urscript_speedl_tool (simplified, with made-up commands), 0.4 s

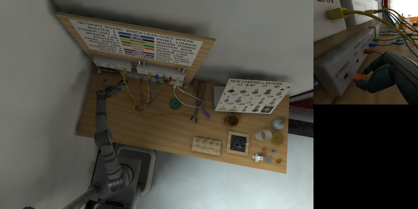R -217 1278 422, 14 60 79, 98 0 -18, 4, tips 13 28 105, 14 51 106, 6 38 52. Base. Camera 1356, 1 98 19, 100 -1 0

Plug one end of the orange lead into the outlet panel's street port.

speedl(in_tool([-0.003, 0.000, 0.011, -0.06, 0.22, 0.03]), a=5)
rq_move(255)
set_thumb([0.000, 0.000, 0.000])
set_index([0.000, 0.000, 0.000])
set_middle([0.000, 0.000, 0.000])
set_base([0.000, 0.000, 0.000])
